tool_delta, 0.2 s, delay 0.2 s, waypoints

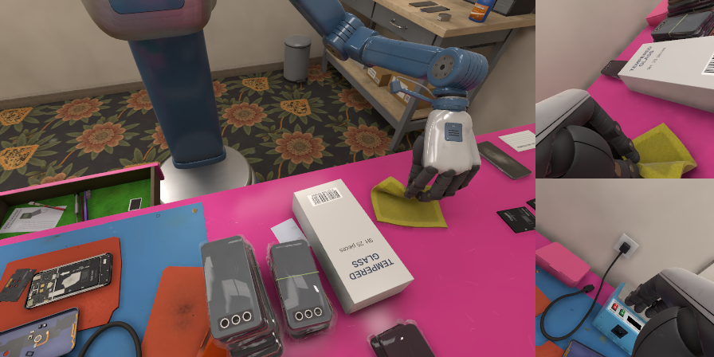R -416 304 161, 2 100 -10, 27 -10 -96, 136, tips 21 -16 175, 30 148 177, 6 149 178, -18 150 173, -40 147 146. L 354 506 410, -2 100 -4, 14 4 99, 0, tips 21 -56 178, 32 -74 179, 5 -72 178, -18 -70 173, -40 -73 155. Camera 1327, -1 75 67, 100 1 0

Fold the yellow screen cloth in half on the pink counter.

R500500500501500500500t500500500 L501484510501500505500t502479493i498512496m501505498r500499500l500500500
